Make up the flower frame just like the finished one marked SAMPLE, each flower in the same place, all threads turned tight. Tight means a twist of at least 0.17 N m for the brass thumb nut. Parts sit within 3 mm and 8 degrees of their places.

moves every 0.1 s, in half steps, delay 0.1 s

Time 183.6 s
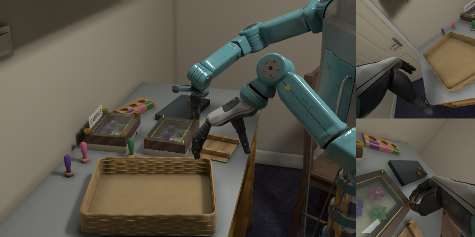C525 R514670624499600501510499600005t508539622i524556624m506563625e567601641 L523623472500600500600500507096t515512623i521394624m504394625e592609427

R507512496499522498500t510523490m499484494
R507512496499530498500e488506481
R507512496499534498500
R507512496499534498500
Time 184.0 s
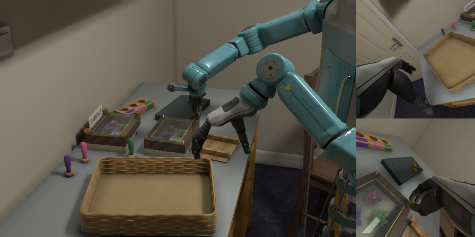C525 R514670624499600501526499597005t507539622i524556624m505563625e565601638 L523624472500600500600500507096t515512623i521394624m504394625e592609427

R507512496497536499500
R500500500500498500500
hold
Rt511524489i497491496m500484493
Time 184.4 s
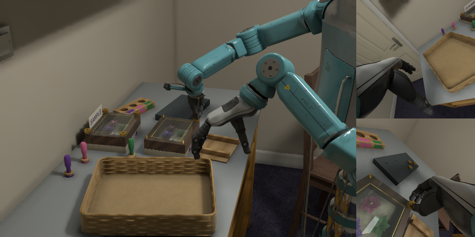C525 R514670625500600502534498594005t507539622i524556624m505562625e564602635 L522624472500600500600500507096t515512623i521394624m504394625e592609427

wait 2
Rt511524489
Rt510519492i498493497m500487495
Rt509504499i499502500m501496498
Rt508490502i501510501m501503500
Rt508487502i501512501m501506500
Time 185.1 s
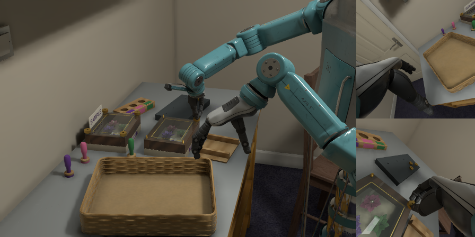C525 R514670625499600502533499594006t508539622i523557624m505563625e564602636 L523623472500600500600500507096t515512623i521394624m504394625e592609427

Rt506485502i500510501m501506500
Ri500504501
Rt500497500m500501500
Rt499500500
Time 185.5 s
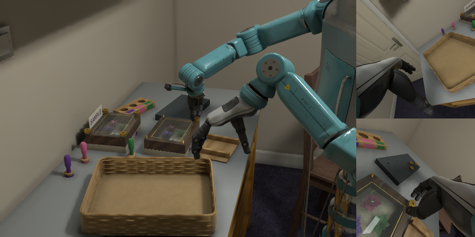C525 R514670625499600501534499594029t516524624i524568625m507569625e564602636 L522623472500600500600500507096t515512623i521394624m504394625e592609427

R501484502t499497500i500504500m500504500
R499464503499498498500
R500462514499490498500
R500478531499478498500
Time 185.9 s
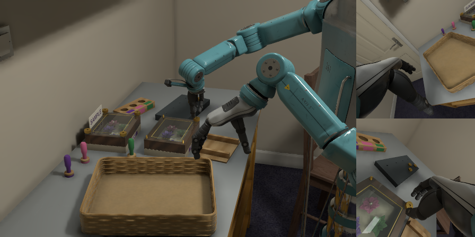C525 R514666625500600501532499595035t515522624i524571626m506572625e564600637 L522623472500600500600500507096t515512623i521394624m504394625e592609427

R501492539500468500500
R500496538500464500500
R500500538500464500500
R499500540500464500500
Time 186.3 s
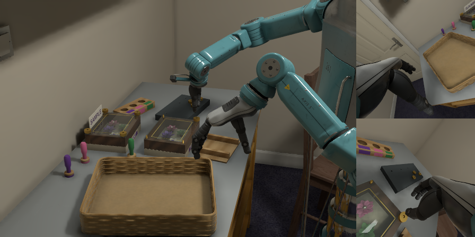C525 R514664633500600501510499600036t515521624i524572626m507573625e569597645 L522623472500600500600500507096t515512623i521394624m504394625e592609427

R500500542500464500500
R500502542500462500500e532476539
R500504542500462500500
R499504543500464500500
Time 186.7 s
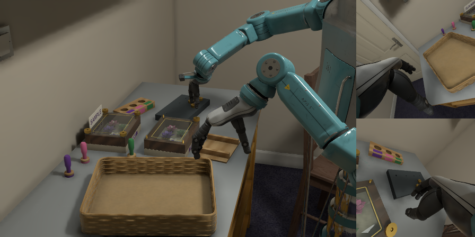C525 R514664642500600501482499598036t515521624i524572626m507573625e575593654 L522623472500600500600500507096t515512623i521394624m504394625e592609427

R500506542500464500500
R500506542498464501500
R502508544498464501500
R502508544500464500500
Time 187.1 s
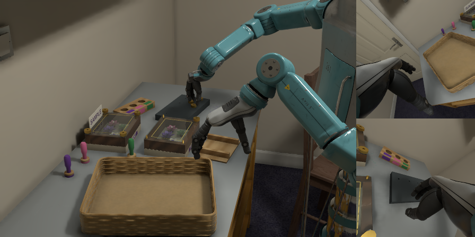C525 R514665651500600500457499590036t515521624i524572626m507573625e583589661 L522623472500600500600500507096t515512623i521394624m504394625e592609427

R500508542500464500500
R499508543500464500500
R499510543498464501500
R500510542497464499500
